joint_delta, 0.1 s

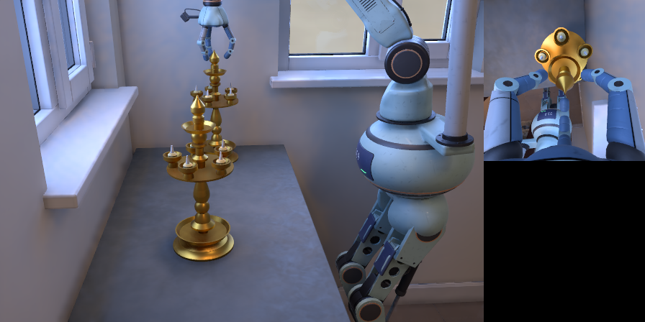R joints 22 29 71 1 75 108, 530 -213 359, -1 -1 -100, -65 -76 1, 60, tips 0 -38 147, 33 19 147, -33 19 146. Torso joints 308. Base. Camera 525 1345 648, -5 -92 -39, -100 5 -1

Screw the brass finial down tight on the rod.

R502496465500539499501t500500499i500501500m500500500
